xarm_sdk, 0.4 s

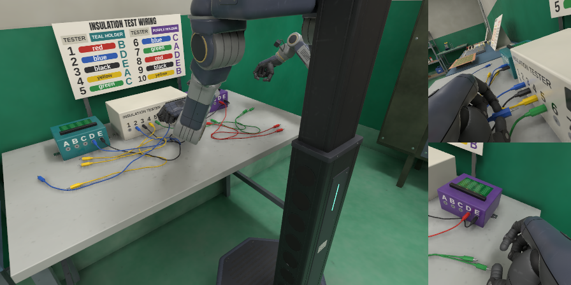R 446 -339 154, -4 40 -91, 100 9 0, 12, tips 18 28 106, 17 66 108, 6 43 74, -10 40 66, -21 39 59. L 513 172 65, 39 37 -84, 2 -92 -40, 1, tips 18 -35 106, 19 -56 107, 7 -45 61, -10 -44 55, -22 -43 50. Base. Camera -416 595 532, 70 -51 -50, -61 -79 -3
right.set_servo_cartesian([445.8, -338.7, 153.8, 179.9, -23.9, 95.1])
right.set_gripper_position(102)
right.move_thumb(17.7, 28.2, 106.1)
right.move_index(17.3, 66.1, 107.8)
right.move_middle(6.3, 43.4, 73.7)
right.move_ring(-10.0, 40.2, 66.1)
right.move_little(-21.0, 38.5, 59.0)
left.set_servo_cartesian([513.1, 172.2, 65.3, -154.6, -21.5, -8.6])
left.set_gripper_position(8)
left.move_thumb(17.7, -34.8, 105.8)
left.move_index(18.6, -55.9, 107.5)
left.move_middle(6.6, -45.5, 61.4)
left.move_ring(-10.0, -43.9, 54.7)
left.move_little(-22.3, -42.7, 49.8)
base.move(0.0, 0.0, 0.0)

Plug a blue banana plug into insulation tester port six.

right.set_servo_cartesian([446.5, -338.3, 153.6, 180.0, -23.9, 95.1])
right.set_gripper_position(100)
right.move_thumb(17.6, 28.5, 106.1)
right.move_index(17.4, 66.3, 107.8)
right.move_ring(-10.1, 40.2, 65.8)
right.move_little(-20.6, 38.6, 59.1)
left.set_servo_cartesian([548.3, 152.8, 32.9, -153.9, -21.5, -9.9])
left.set_gripper_position(0)
left.move_thumb(20.8, -55.8, 91.7)
left.move_index(23.6, -36.8, 93.5)
left.move_middle(6.6, -45.5, 61.6)
left.move_ring(-10.1, -44.0, 55.0)
left.move_little(-21.7, -42.2, 50.3)
base.move(0.0, 0.1, 0.0)
